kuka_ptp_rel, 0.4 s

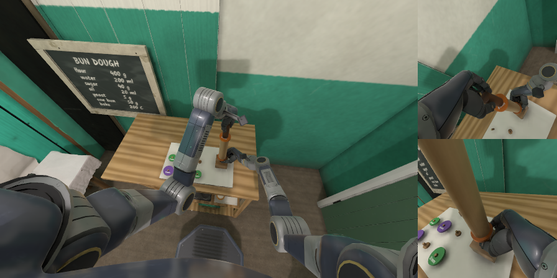R joints 2 21 -9 42 75 -44 -36, 528 -12 74, -14 73 -67, 98 18 0, 11, tips 16 30 124, 16 65 125, 6 45 62, -10 43 56, -22 42 51. L joints -29 37 8 93 -1 -93 -7, 527 -9 356, 0 0 -100, -88 48 0, 21, tips 16 -27 124, 21 -63 126, 4 -64 125, -12 -58 122, -27 -60 109. Torso joints 769. Base. Head 8 54. Camera 107 10 841, 58 8 -81, 14 -99 0

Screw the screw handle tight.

R: PTP_REL {A1 0.02, A2 -0.06, A3 -0.01, A4 0.10, A5 -0.03, A6 -0.01, A7 0.03}
R: GRIP(0.0)
L: PTP_REL {A1 10.31, A2 8.64, A3 -0.92, A4 -15.46, A5 26.83, A6 -10.78, A7 -42.27}
L: GRIP(6.1)
L: SET_thumb({thumb_x -0.3, thumb_y -1.4, thumb_z -0.2})
